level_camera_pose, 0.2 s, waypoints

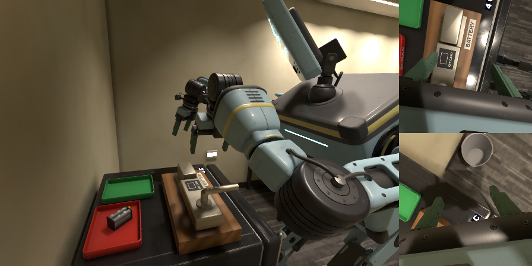R -79 242 862, -31 94 15, 47 1 88, 86. L 40 213 566, -12 93 36, 95 1 30, 99. Base. Camera 413, 1 28 96, 100 -4 0
R480561466469594515547501588086 L510553391488593536595501530099 B500500500

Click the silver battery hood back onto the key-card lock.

done
